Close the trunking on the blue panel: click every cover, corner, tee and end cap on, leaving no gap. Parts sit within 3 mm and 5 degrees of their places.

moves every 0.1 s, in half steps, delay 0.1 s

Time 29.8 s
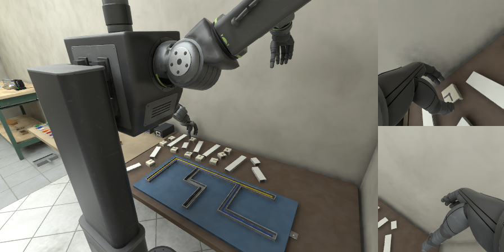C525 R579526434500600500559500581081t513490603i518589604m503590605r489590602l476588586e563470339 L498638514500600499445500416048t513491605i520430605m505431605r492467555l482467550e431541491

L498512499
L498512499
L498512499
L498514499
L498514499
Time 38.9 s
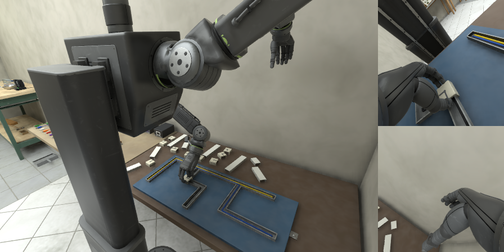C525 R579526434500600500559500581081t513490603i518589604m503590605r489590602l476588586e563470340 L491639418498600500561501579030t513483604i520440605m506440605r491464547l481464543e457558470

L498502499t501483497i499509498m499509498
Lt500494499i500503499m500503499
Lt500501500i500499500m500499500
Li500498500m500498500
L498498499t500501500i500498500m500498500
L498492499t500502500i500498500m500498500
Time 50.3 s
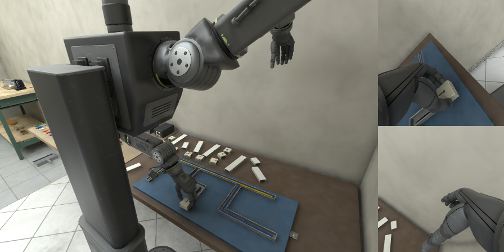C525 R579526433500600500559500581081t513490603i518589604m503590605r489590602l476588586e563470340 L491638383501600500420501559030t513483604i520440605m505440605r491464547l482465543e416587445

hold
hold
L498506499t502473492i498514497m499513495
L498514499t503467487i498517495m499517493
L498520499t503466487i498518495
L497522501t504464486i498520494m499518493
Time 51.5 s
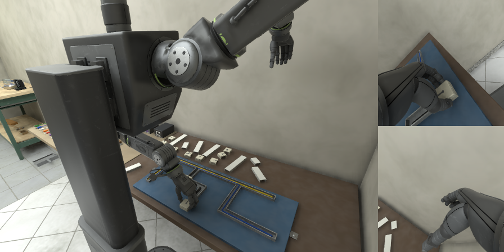C525 R579526434500600500559500581081t513490603i518589604m503590605r489590602l476588586e563470340 L491641382502600499420502560030t513484604i519441605m504442604r491464547l482465543e416587445

L497510503t501490498i500505499m500505499
L497506503t500501500i500499500m499500500
L495502502t500501500i500499500m499499500
L495498502t500501500i500498500m500498500
L496488500t500502500i500498500m500498500
L496470500t500505500i500495500m500495500r500501501l500501501
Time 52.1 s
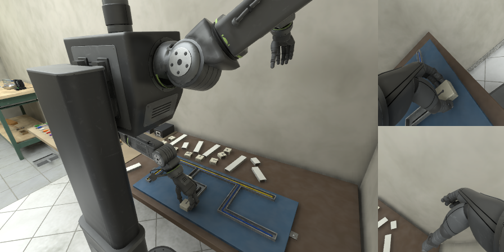C525 R579526433500600500559500581081t513490603i518589604m503590605r489590602l476588586e563470340 L491640383501600500420501559035t513486604i520438605m504438605r491464547l482465543e416587445

L495452507500496500500t500509500i500488500m501488500r500502503l500501503
L490456546499478502500t500509500i500488500m501487500r500501505
L483472588499456502500t500506500i500492500m501492500r500501504l501501505
L476488626500440500500
L471496644500432500500r500500502e403472525
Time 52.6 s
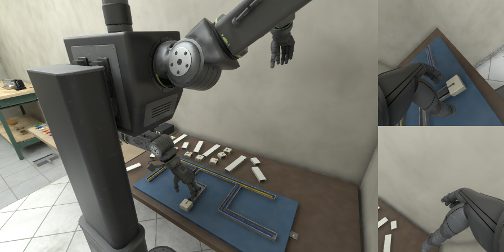C525 R579526433500600500559500581081t513490603i518589604m503590605r489590602l476588586e563470340 L489633394500600499409501542057t513496604i520426605m505426605r492466552l482467548e407585448

L469500652500428500500r500500502e408470522
L470502654502426501500t500499500l500500501e420468516
L471502653502426501500r500500502
L469500652502428501500l500500501
L469500654502428501500
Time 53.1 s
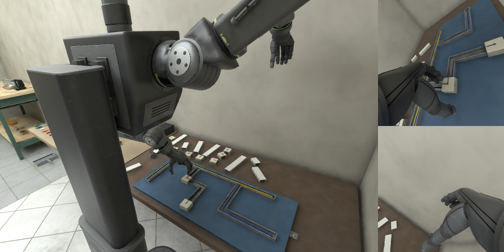C525 R579526434500600500559500581081t513490603i518589604m503590605r489590602l476588586e563470340 L484633423500600499400500496057t513496604i520426605m505426605r492466554l482467549e393580451

L469502654502426501500r500500501
L470502654502426501500
L470502654502426501500
L470500654502426501500e492492510
L469502652502426501500
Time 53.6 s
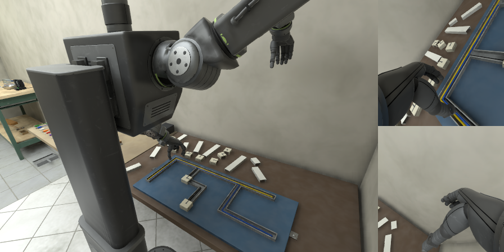C525 R579526434500600500559500581081t513490603i518589604m503590605r489590602l476588586e563470340 L477633459500600498419499441057t513495604i520426605m505426605r492466555l482467550e383575453

L472504644502430501500
L473508632502436501500
L478520604504446502500
L485530572502458501500
L490528539502474501500
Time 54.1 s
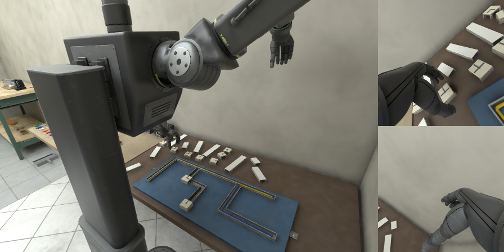C525 R579526434500600500559500581081t513490603i518589604m503590605r489590602l476588586e563470340 L472635483500600499449499414057t513495604i520426605m505426605r492466555l482467550e385576454

L496516516
hold
hold
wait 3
L501498498
hold
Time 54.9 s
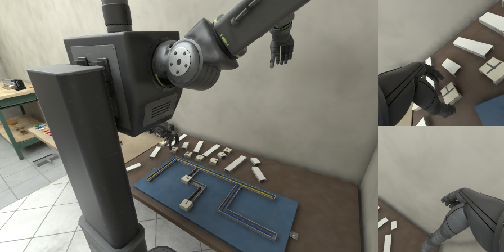C525 R579526434500600500559500581081t513490603i518589604m503590605r489590602l476588586e563470340 L471638487500600499457499410057t513495604i520426605m505426605r492466555l482467550e388577452

hold
hold
L500510500t500497500i500503500m501503500
L502520501503500499500t500495500i500505500m501505500
L502524501t500495500i500505500
L500520500t500495500i500505500m500505500
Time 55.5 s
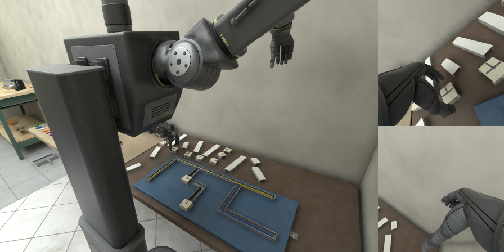C525 R579526434500600500559500581081t513490603i518589604m503590605r489590602l476588586e563470340 L472640487500600500456500410050t513492604i520429605m506429605r492466555l482467550e389578451

L498512499t500495500i500505500m500505500
Li500505500
Lt499496500i500505500m500505500
Lt499496500i500505500m500504500
Lt500496500i500505500m500504500
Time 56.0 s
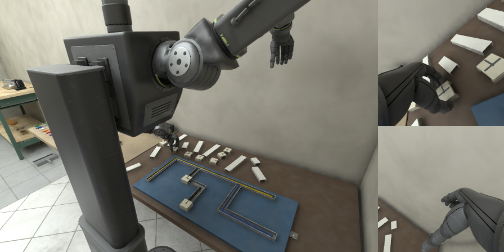C525 R579526434500600500559500581081t513490603i518589604m503590605r489590602l476588586e563470340 L472642487500600501456500410037t513486604i520436605m506436605r492466555l482467550e389579451

L498498499t500496500i500505500m500504500
Lt500501500i501500500m500504500
Lt500499500i500501500m499500500
Lt501490498i499504499m499503499r500500499l500500499
L498498499t502480496i499509498m500506498r500500497l500500498
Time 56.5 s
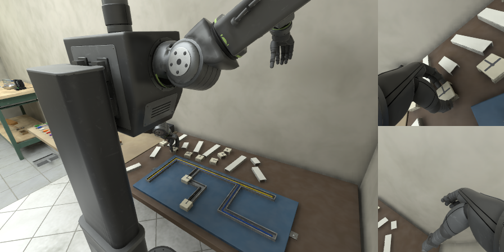C525 R579526434500600500559500581081t513490603i518589604m503590605r489590602l476588586e563470340 L472642487500600500456500410033t512485605i520439605m505439605r492466555l482467550e389579451

L498490499t502476494i499512497m500509497l501500498
L498480499m500510497l501500498
L498466499i499513497m499511497r500500498l501499498e495490513
L499458497500502500500t502478494r500500498e490486518
L502456494500518500500i498513497r500500498l500500498
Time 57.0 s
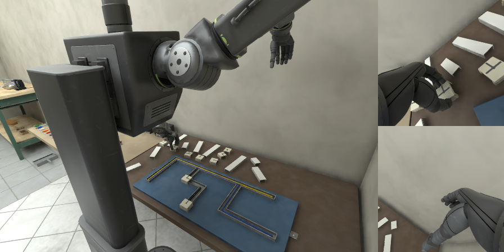C525 R579526434500600500559500581081t513490603i518589604m503590605r489590602l476588586e563470340 L472638487500600501456501410031t512483604i521440605m505440605r492466552l482466547e388577453

L508462486500540500500
L513472475500562500500r500500498l500500498
L520480463500576500500
L525488456498584499500
L528492453498588499500r500499498l500499498
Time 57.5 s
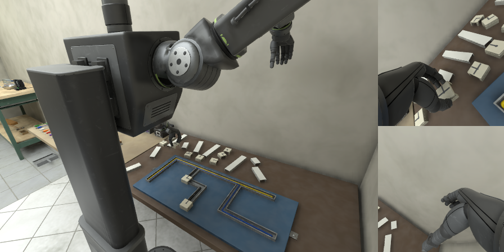C525 R579526434500600500559500581081t513490603i518589604m503590605r489590602l476588586e563470340 L475632483500600501428500431030t512483604i520440605m505440605r492466549l482466545e384572459

L528496453498588499500
L528496453500588500500
L528498453500586500500
L528498453498586499500t501477494r500499499
L528498453498586499500
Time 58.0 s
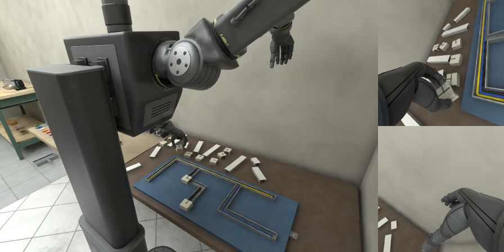C525 R579526434500600500559500581081t513490603i518589604m503590605r489590602l476588586e563470340 L481632473499600501401500488030t512483604i520440605m505440605r492466548l482465543e387564470

L528498453498588499500
L530498454498588499500
L530498454499588497500
L531498452500588496500
L529498451502588494500
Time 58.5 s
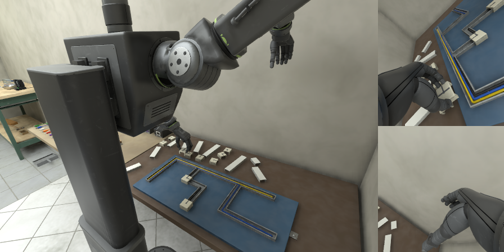C525 R579526434500600500559500581081t513490603i518589604m503590605r489590602l476588586e563470340 L487632463500600501413500550030t511483604i520440605m505440605r492465547l482465543e399557481

L529498451502588494500
L529498451503586493500
L529498451503586493500e585508499
L527498451505586493500e588504496
L526498452507586494500e594502492
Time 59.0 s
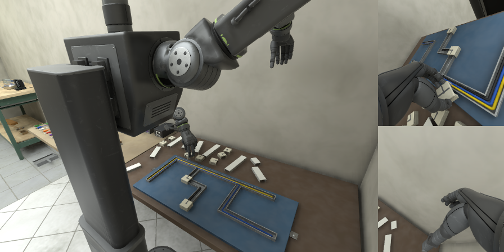C525 R579526434500600500559500581081t513490603i518589604m503590605r489590602l476588586e563470340 L494632453506600501460501592030t511483604i520440605m505440605r492465547l482465543e416559482

L526498452507586494500e594502487
L528498453509586493500e595500481
L526500452509586493500e594498476
L526502454511582494500e597488475
L521506459510576496500e594480476
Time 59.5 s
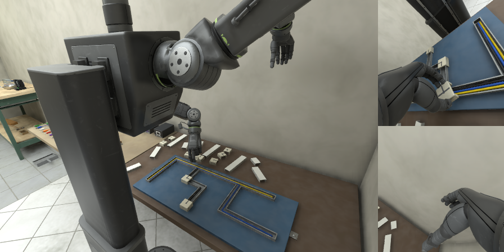C525 R579526433500600500559500581081t513490603i518589604m503590605r489590602l476588586e563470339 L501632442512599502529495596030t511483604i520440605m505440605r492465547l482465543e439559479

L518508468509562495500e579482477
L511510479508548497500e560484480
L505508489505528498500e538490488
L500504496
hold
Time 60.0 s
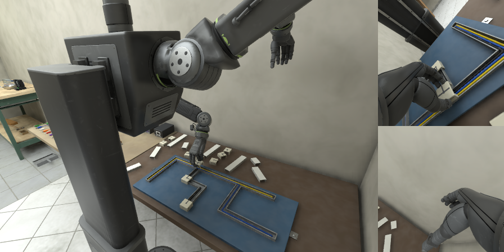C525 R579526433500600500559500581081t513490603i518589604m503590605r489590602l476588586e563470340 L504634438514599502558490581030t511483604i520440605m505440605r492465547l482465543e451556476

hold
Lt503477494m500511496r499499500
hold
hold
hold
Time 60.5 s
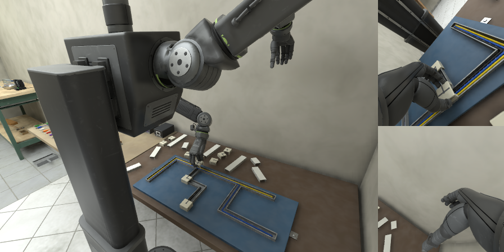C525 R579526433500600500559500581081t513490603i518589604m503590605r489590602l476588586e563470339 L504634438514599502558490581030t512483604i520440605m505440605r491464547l482465543e451555476

L496500498
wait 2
L496508500
L495516502498498499500
L496518500
L497514501
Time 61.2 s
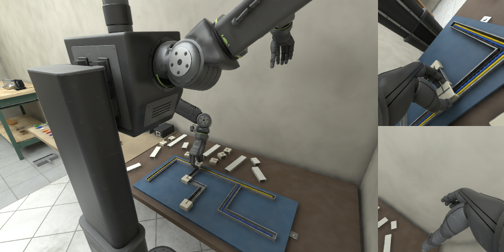C525 R579526433500600500559500581081t513490603i518589604m503590605r489590602l476588586e563470339 L504636438514599502557490581030t512483604i520440605m505440605r491464547l482465543e451556475

L503506499499500502500
L508504501500500504500
L511504500498500514500e538496477
L512506503497500523500e554490468
L508510501497500523500e552490468
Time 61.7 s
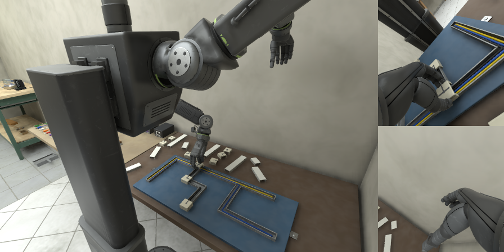C525 R579525433500600500559500581081t513490603i518589604m503590605r489590602l476588586e563470340 L504637438510600501558494581030t512483604i520440605m505440605r491464547l482465543e453557473

L502514501499498517500e538496472
L498514499e518502482
L496512500e509504489
L496500498500500500500e503500497
hold
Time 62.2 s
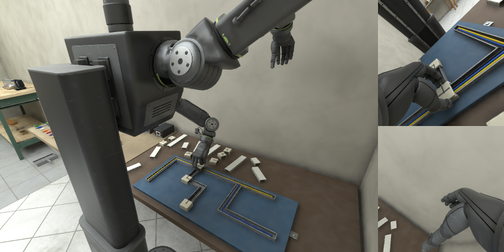C525 R580526434500600500559500581081t513490603i518589604m503590605r489590602l476588586e563470340 L505639438500600500557500582030t512484605i520441605m505440605r491464547l482465543e460556468

hold
L498502499t502482496i499508498m500507498
L497504501t501494499i500503499m500502499e507496499
Lt500501500i500499500m500499500
Lt500501500i500498500
L496500498t500501500i500498500m500498500
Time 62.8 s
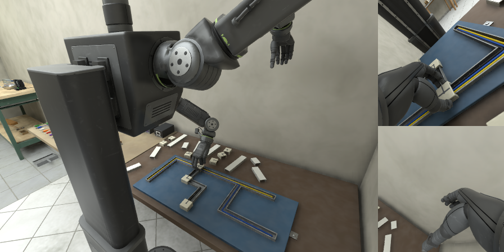C525 R579526433500600500559500581081t513490603i518589604m503590605r489590602l476588586e563470340 L505639438500600500558500582033t512486605i520441605m505440605r491464547l482465543e461555469

L496492498t500501500i500496501m500497500e505490504
L496472500t500504499i500492500m500493500r500501501l500500501e502478516
L500454504t501506499i500490500m500493500l501502502
L514462523507500494500t501504500i500493500r500502505l500502504
L528482542512500492500i500497500r500501504l500501503
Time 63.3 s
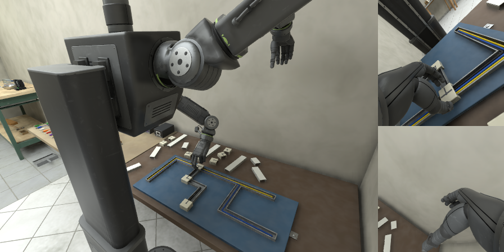C525 R579526433500600500559500581081t513490603i518589604m503590605r489590602l476588586e563470340 L505634439500600500558500582046t512491604i520432605m505433605r491465548l482466544e461551472

L527506539512500492500l500500502
L516518524m500499501r500500502l501500501
L503526508l501500501
L497528501r500500502l500500501
L496526498l500500501
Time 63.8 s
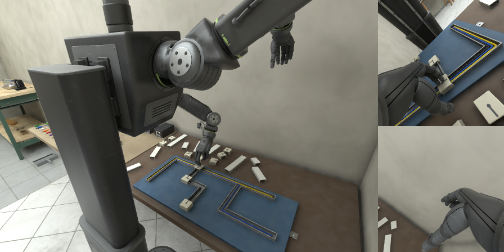C525 R579526433500600500559500581081t513490603i518589604m503590605r489590602l476588586e563470339 L510636445504600506557493582048t513492605i520430605m505430605r491466552l482467547e463551470

L496526498r500500502l500500501
L497528501501500498500l500500501
L499526502i500498501m500497501r500500502l500500501
Li500497502m500496502l501500501
Li500496502m500496502l501500501
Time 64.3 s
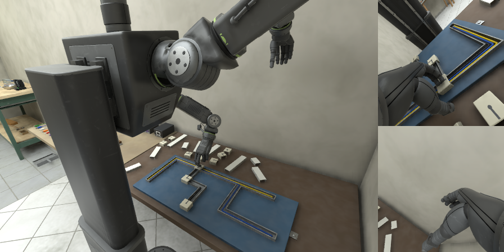C525 R579526433500600500559500581081t513490603i518589604m503590605r489590602l476588586e563470340 L509637444503600504558496581046t513492605i520432604m505433604r491466555l482467549e464553468

Lt500499500m500495502
L497520501t500501500i500495502m499494502l500500501
L497502501i500495502m499493502
L495478502504496495500t500501500i500494501
L479446513502476494500m500494501
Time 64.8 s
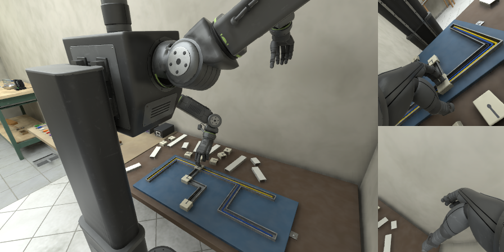C525 R579526433500600500559500581081t513490603i518589604m503590605r489590602l476588586e563470340 L510637444502600504558495581049t513492605i520431606m505430606r491466556l482467550e463553469

L455416529500454496500m500498500
L422416552497436497500i500502499m501502499e373446607
L395436569494428498500m500504499e344452598
L381456583494424498500e324460579
L375466587494422500500i500501500m500502500e316464556
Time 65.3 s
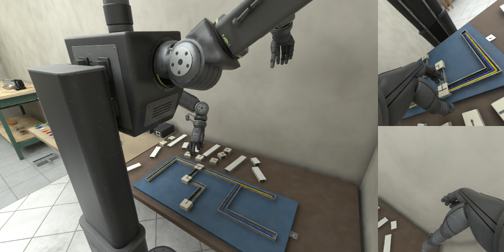C525 R579525433500600500559500581081t513490603i518589604m503590605r489590602l476588586e563470339 L500624452504600505530494595052t513492605i520428605m505428605r491466556l482467550e444544485

L374470589494422500500e317464534
L375472587494424500500e319460513
L375472587496424500500
L375472587495424502500
L375474587495424502500
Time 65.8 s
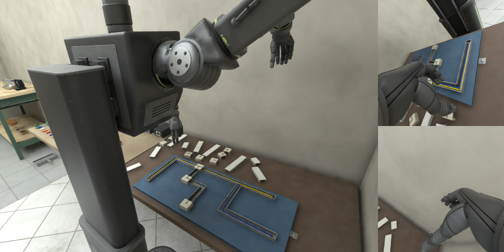C525 R579525434500600500559500581081t513490603i518589604m503590605r489590602l476588586e563470339 L471617472503600503468498595050t513492605i520429605m505429605r491466556l482467550e398534491

L376474585495424502500
L384474582497428501500
L392476576497432501500
L411480563499444502500
L430484549499456502500
